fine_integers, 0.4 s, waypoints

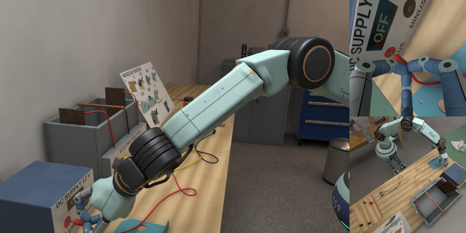R 732 231 52, 62 -14 -77, -75 19 -64, 2, tips 0 -8 130, 9 3 134, -9 3 134. Camera 516 731 470, 5 -95 -31, -100 -6 1
73220,23112,5162,-16086,20543,-7329,207,0,-798,13031,891,254,13381,-948,273,13368

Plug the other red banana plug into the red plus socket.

74400,23012,5050,-15944,20364,-7584,0,0,-644,12963,89,49,12871,-150,66,12862
